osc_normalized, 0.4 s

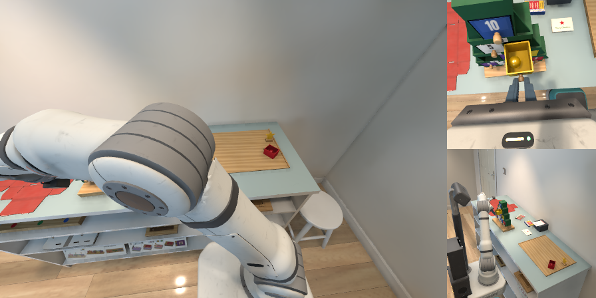R 335 546 191, 50 0 -87, 2 -100 1, 11. Base. Camera 5 143 584, 72 -7 -69, -9 -100 0

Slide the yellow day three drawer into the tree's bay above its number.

[0.031, -0.001, -0.001, -0.007, -0.001, -0.002, 1.00, 0.000, 0.000, 0.000]
